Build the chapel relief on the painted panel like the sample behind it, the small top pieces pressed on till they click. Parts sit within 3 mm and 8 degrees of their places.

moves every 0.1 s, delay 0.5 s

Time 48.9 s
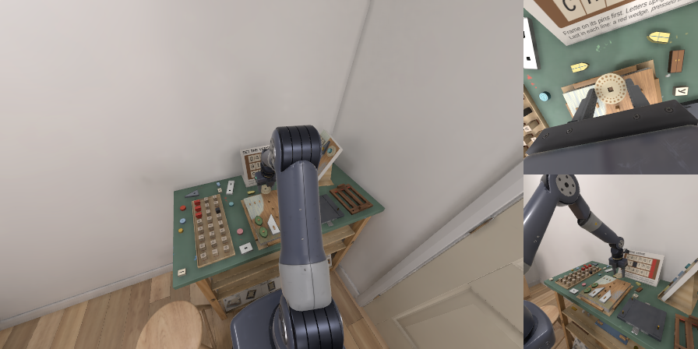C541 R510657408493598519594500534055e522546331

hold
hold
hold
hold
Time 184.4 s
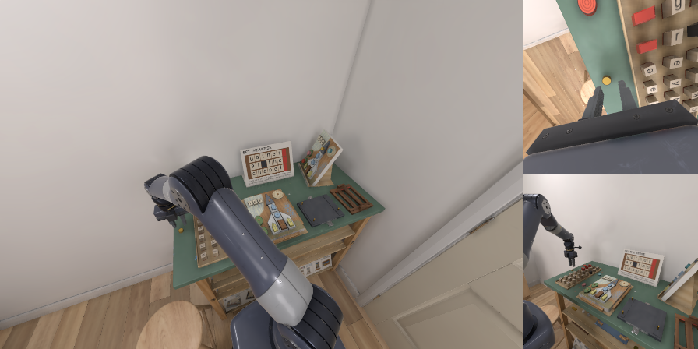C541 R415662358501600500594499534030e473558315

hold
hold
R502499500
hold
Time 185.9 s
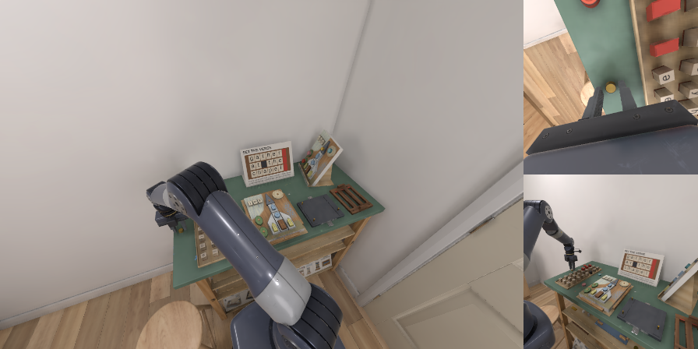C541 R413670358500600500594500534030e470562317

hold
hold
hold
hold
hold
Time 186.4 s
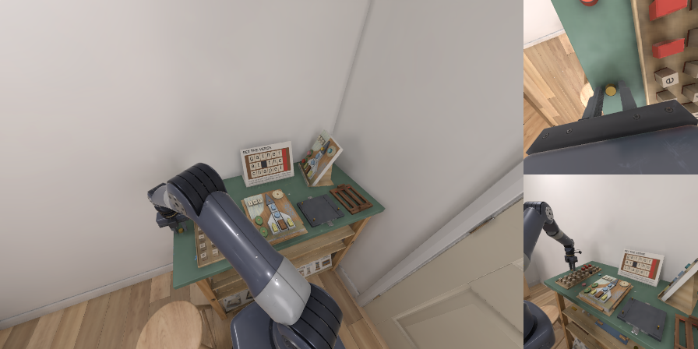C541 R413671358500600500594500534030e469563317

R501494500
R501485500
R506475501
R516467504
R528468509
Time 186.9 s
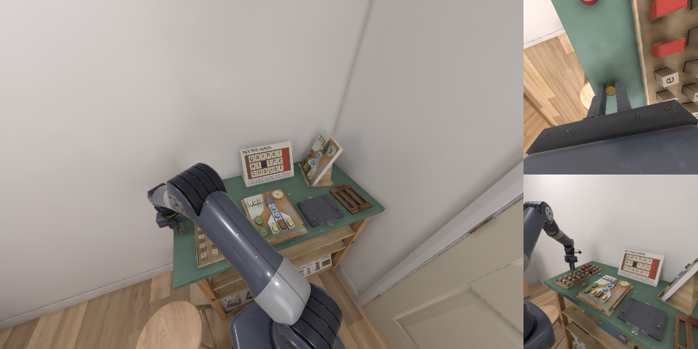C541 R413671358500600500594500534019e469563317

R541478514
R548489517
R550496518
R551499518
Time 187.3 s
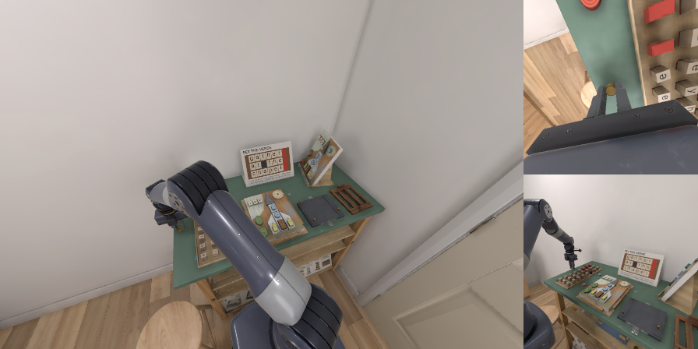C541 R414665358500600500594500534019e471560316

R551500518
R550499518
R551499518
R550499518
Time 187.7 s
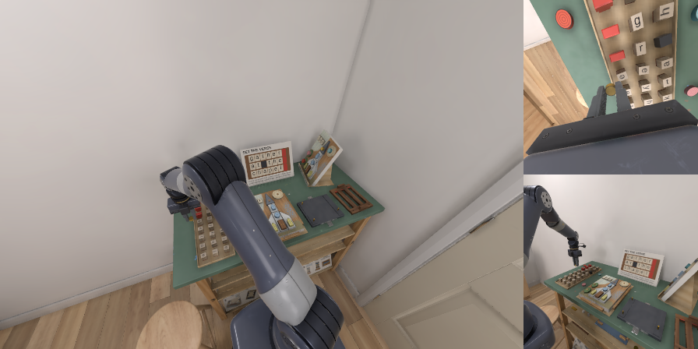C541 R430656364500600500594500534019e482550316

R550500518
R551499518
R551499518
R550500518
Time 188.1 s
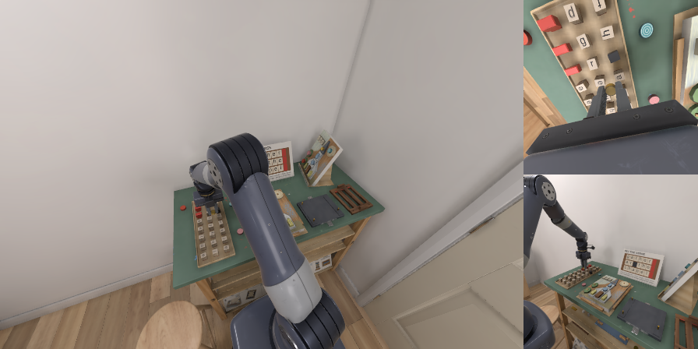C541 R452656372500600500594500534019e493545319

R550500518
R551499518
R550500517
R546503516
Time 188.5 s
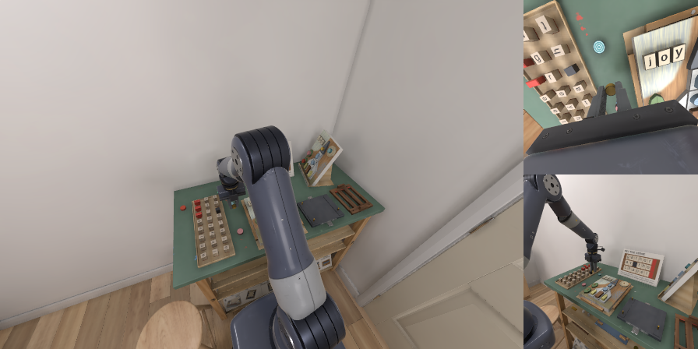C541 R474655381500600500594500534019e504543322

R537508513
R524507509
R511504503
R502500500
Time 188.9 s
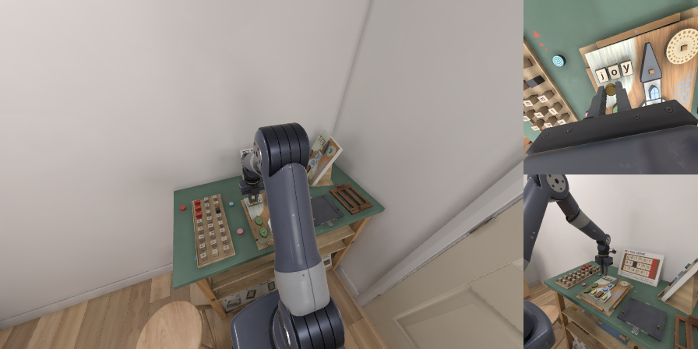C541 R496656389499600500594500534019e514543325

hold
hold
hold
hold
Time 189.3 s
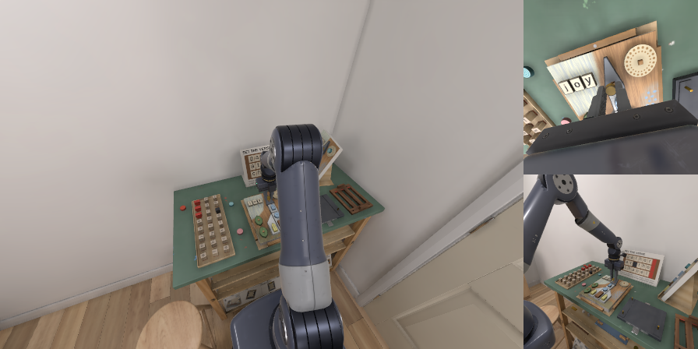C541 R512658395500600500594500534019e521545330

R499500498
hold
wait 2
R501503499
R501507499
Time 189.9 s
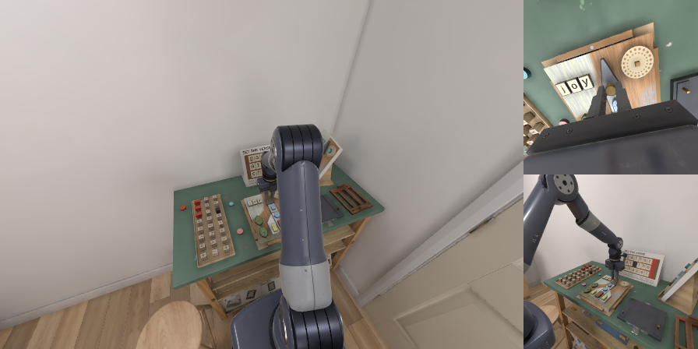C541 R512658395500600500594500534019e521546330

R501507499
R500505499
hold
R500501499
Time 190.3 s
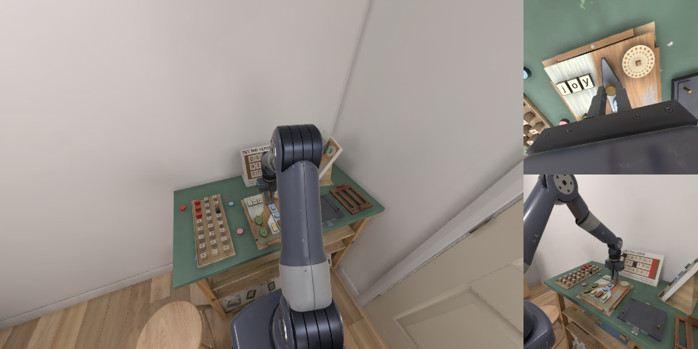C541 R512659395500600500594500534019e521545330

hold
hold
R500499499
R500498499
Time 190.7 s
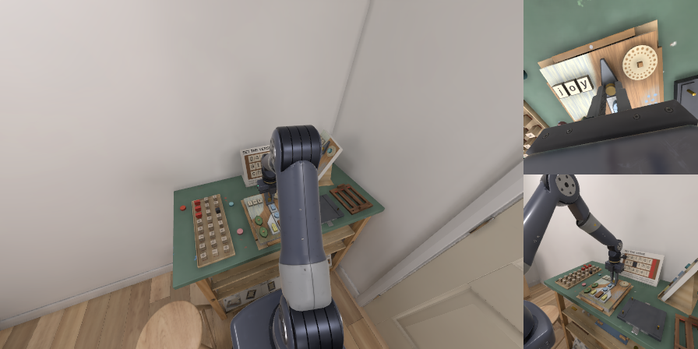C541 R512661395500600501594500534019e521547331

R501500499
R501503499
R501504499
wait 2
R500503499499495500500
R500503499499489500500
R501503499500487500500
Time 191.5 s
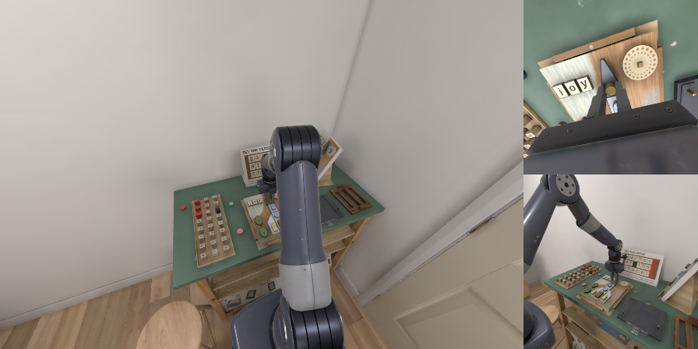C541 R512661395500600501594500534019e521547331

R501501499500489500500
R501501499500493500500
hold
hold
R500501499500499500510
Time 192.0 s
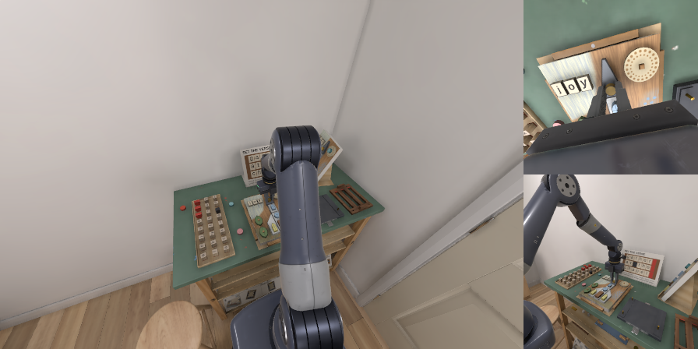C541 R512662395500600500591500542019e521547332

R500500499500499500508
R501500499
R501499499500500500500
R500498499
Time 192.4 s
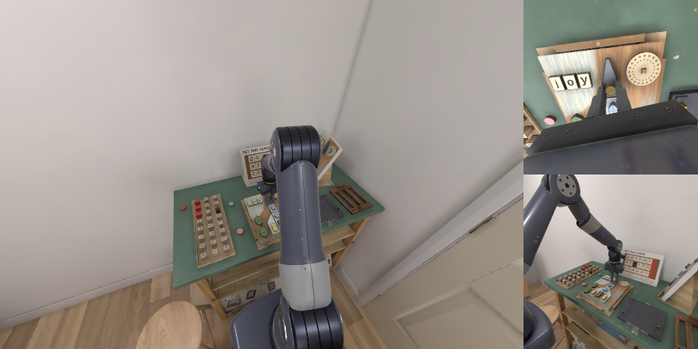C541 R512662395500600500586500551019e521547332

R500491500
R499485499
R493488495
R487496491
